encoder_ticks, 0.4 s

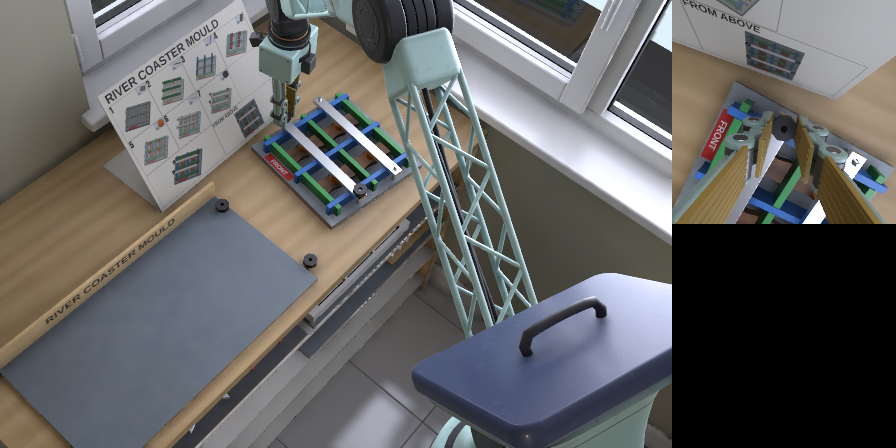R joints 25 53 79 0 48 -38, 873 -386 887, 0 0 -100, 23 -97 0, 28. Torso joints 121. Camera 72 567 2289, 30 -47 -83, -76 -65 9
2328,2652,2942,2050,2599,1618,28,121

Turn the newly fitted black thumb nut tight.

2328,2651,2943,2050,2597,2053,21,121
